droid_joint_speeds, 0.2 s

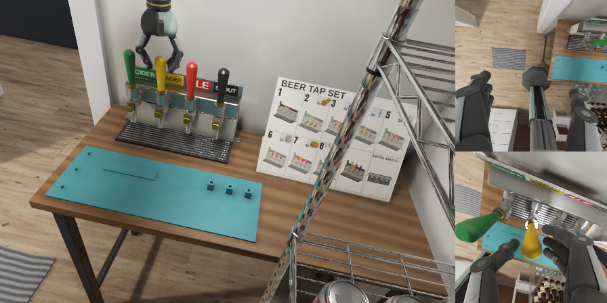R joints 108 25 -134 70 -62 27 -158, 648 -274 274, -1 0 -100, 40 -91 0, 39, tips 0 -29 145, 23 27 146, 0 28 147, -23 28 146. L joints 143 19 -128 93 -72 48 -115, 536 145 543, 0 0 -100, 0 -100 0, 126, tips 0 76 145, 23 -74 147, 0 -74 147, -23 -74 147. Torso joints 898. Base. Camera -111 -552 671, 75 5 -66, 17 -98 12

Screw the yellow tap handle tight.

[0.00, -0.01, 0.00, -0.01, -0.01, 0.01, -0.02, 0.68, 0.000, 0.000, 0.000, 0.000, 0.000, 0.000, 0.000, 0.000, 0.000, 0.000, 0.000, 0.000, 0.00, 0.00, 0.00, 0.00, 0.00, 0.00, 0.00, 0.00, 0.000, 0.000, 0.000, 0.000, 0.000, 0.000, 0.000, 0.000, 0.000, 0.000, 0.000, 0.000, 0.000, 0.000, 0.000, 0.00]
